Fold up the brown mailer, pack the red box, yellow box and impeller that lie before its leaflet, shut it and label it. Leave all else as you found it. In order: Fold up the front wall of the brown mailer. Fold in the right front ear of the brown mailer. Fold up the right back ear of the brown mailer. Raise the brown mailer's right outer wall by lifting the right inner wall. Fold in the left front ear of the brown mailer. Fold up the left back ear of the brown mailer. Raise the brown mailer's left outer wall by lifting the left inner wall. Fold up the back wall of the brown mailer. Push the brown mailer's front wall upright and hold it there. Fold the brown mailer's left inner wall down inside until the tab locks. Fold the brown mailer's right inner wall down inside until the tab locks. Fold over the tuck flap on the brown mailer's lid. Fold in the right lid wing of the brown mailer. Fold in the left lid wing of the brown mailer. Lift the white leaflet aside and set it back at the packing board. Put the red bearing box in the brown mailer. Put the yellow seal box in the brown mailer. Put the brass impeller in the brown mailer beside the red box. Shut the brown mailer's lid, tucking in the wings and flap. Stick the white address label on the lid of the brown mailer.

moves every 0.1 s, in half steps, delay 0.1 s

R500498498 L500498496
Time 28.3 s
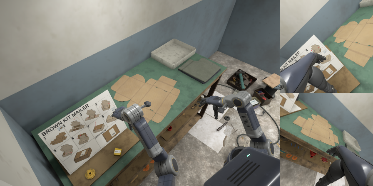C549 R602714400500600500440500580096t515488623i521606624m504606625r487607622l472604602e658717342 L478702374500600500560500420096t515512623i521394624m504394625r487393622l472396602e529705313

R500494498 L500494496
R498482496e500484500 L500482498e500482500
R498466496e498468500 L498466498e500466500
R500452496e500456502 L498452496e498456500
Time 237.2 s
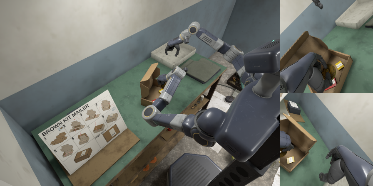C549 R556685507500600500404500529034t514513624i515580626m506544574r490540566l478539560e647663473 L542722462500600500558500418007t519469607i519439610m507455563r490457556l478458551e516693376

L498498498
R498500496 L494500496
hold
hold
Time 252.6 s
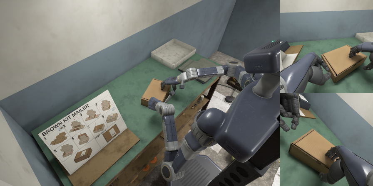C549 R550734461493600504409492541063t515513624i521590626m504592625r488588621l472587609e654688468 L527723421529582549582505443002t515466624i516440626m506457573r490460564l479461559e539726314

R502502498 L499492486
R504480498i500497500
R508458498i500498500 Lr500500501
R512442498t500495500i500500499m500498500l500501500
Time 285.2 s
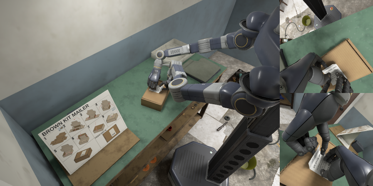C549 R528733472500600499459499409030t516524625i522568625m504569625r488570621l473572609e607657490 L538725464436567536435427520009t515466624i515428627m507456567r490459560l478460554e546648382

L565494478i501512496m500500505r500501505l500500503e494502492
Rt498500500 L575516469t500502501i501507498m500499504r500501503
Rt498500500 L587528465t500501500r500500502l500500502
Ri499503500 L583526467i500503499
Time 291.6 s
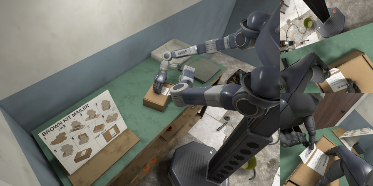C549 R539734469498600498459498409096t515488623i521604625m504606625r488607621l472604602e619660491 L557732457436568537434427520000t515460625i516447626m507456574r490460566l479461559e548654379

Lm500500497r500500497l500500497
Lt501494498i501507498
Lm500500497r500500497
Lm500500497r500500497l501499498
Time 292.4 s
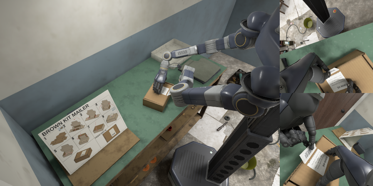C549 R539734469498600498459498409096t515488623i521604625m504606625r488607621l472604602e619660491 L557731457436568537434427520000t515461624i517449625m507456568r490460561l479460555e548653379

L498488500
L498488500
L496488500
Rt499500500m499501500 L496488500
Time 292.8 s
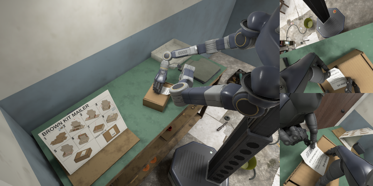C549 R539734469498600498459498409096t516488623i521604625m504606626r488607621l472604602e619660491 L557729457436568537434427520000t515461624i517449625m507456567r490459559l479460553e547653379

L496488500
L494490500
L494490502
L494490502
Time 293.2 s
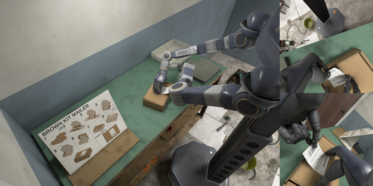C549 R539734469498600498459498409096t515488623i521604625m504606625r488607621l472604602e619660491 L556726458436568537434427520000t515461624i517449625m507456567r490459559l479460553e546652379

L494490500
L496490500
L498488500
L498486498
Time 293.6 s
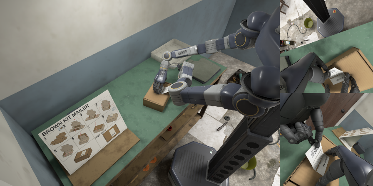C549 R539734469498600498459498409096t515488623i521604625m504607625r488607621l472604602e619660491 L555724458436568537434427520000t515461624i517449625m507456567r490459559l479460553e546651379

L500486498
L502486496
L502484496
Rt500500499m498500500 L498486498
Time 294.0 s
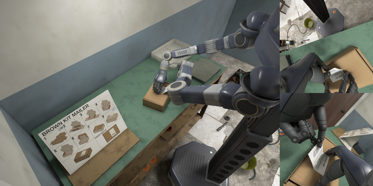C549 R539734469498600498459498409096t515488623i521604625m504607625r488607621l472604602e619660491 L554722458436568537434427520000t515460624i517449625m507456567r490459559l479460553e545650379

Rt500499499 L496490500
Rt500499500 L494492502
Rt500500501 L494490502e496488506
L496492500
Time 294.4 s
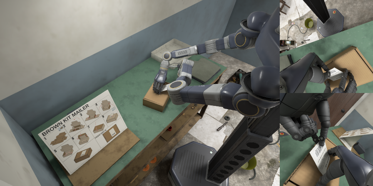C549 R539734469499600498459498409096t515487622i521604625m504606625r488607621l472604602e619660491 L553720459436568537434427520000t515460624i517449625m507456567r490459559l479460553e544648379

Rm499500501
Rt500501500
Rm499500502
Rt500502501
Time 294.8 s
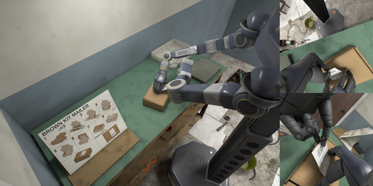C549 R539734469499600498459498409096t515487623i521604625m504607624r488607621l472604602e619660491 L553719459436568537434427520000t515460624i517449625m507456567r490459559l479460553e544648379

R498498496t500509502i500492501m500490501r500491500l500494503 L500496498
R494480494t500517502i500488501m500488501r500487500l500491505 L500492498
R478466501t500516501m500489500r500488500 L498490498
R458462512t500511500m500489500r500488500l500494503 L500488498
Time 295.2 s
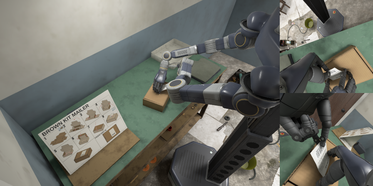C549 R537732469500600500459500409081t515499625i521594627m504597626r488597621l472598606e617658492 L552718459436568537434427520000t515460624i517449625m507456567r490459559l479460553e543648379

R443468522t500510500i500494499m500489500r500487500l500491503 L500488498
R437470526t500512500i500491500m500489500r500488500l500489502 L494490500
R445476522t500512500i500490500m500488500r500488500l500489501e436470492 L486494503
R463484513t500510500i500490500m500488500r500488500l500487500e454476492 L478498505
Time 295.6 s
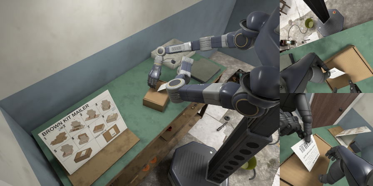C549 R525725474500600500459500409057t515513625i521585626m504584626r488582621l472586609e604652491 L551716460436568537434427520000t515460624i517449625m507456567r490459559l479460553e543647379

R482490505t500509500i500490500m500487500r500489500l500488500 L476500507
R496496500t500503500i500488500m500494500r500495500l500494500 L474500507
R504500496t500503499i500494499m500495499r500497500l500495500 L478502507
R506502494t500500499l500498500 L480504505
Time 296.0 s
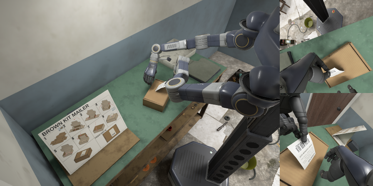C549 R521724476500600500459500409035t515522625i521572626m504571626r488571621l472574609e601651491 L545716462436568537434427520000t515460624i517449625m507456567r490459559l479460553e543646380

R506502494t500505499i500498499m500497499 L484512503
R508502492t500501500i500498500m500499500 L492520500
R514504491t500501500i500499500 L502526496
R520506489t500503500i500498500m500499500 L504528494
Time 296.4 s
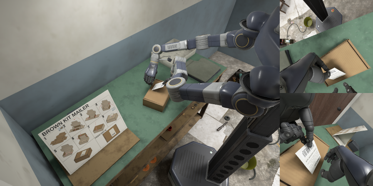C549 R522725475500600500459500409030t515524624i521570625m504569625r488570621l472572609e603652491 L543720463436568537434427520000t515460624i517449625m507456567r490459559l479460553e544647381

R525506485t500501500i500501500m501500500 L506528494
R525506485t500504500i500498500m500499500 L508526494
R525506487t500499500i500500501m500501500 L510522494
R523506487 L510520492
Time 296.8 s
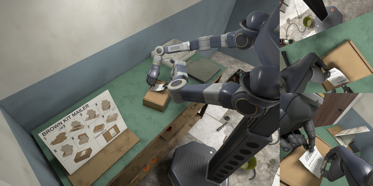C549 R527726473500600500459500409027t515527624i521569625m504568625r488570621l472572609e608654492 L544726463436568537434427520000t515460624i517449625m507456567r490459559l479460553e547650381

R523506487 L510518492
R523506485 L508516492
R523506485e518504505 L504514494
R525506485e518504505 L504514496
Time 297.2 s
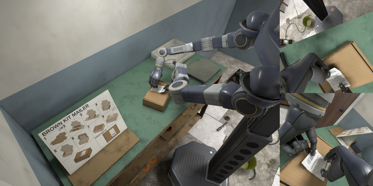C549 R532728470500600500459500409029t515525624i521569626m504569625r488570621l472572609e613656492 L546730462436568537434427520000t515460624i517449625m507456567r490459559l479460553e548652381

R518504489 L502510496
hold
hold
hold
